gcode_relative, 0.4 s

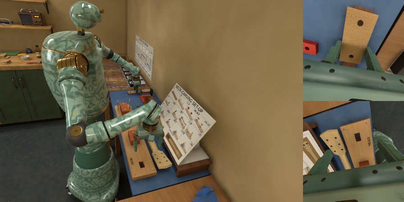R 378 -425 1059, 0 -1 -100, -98 -18 0, 110. L 351 483 880, 0 0 -100, -26 97 0, 55. Base. Camera 285 -990 1656, 13 85 -51, 99 -11 8

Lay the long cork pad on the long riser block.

T2 G91 G1 X-0.9 Y-4.4 Z28.9 A-0.1 B0.1 C-1.0 S45.0
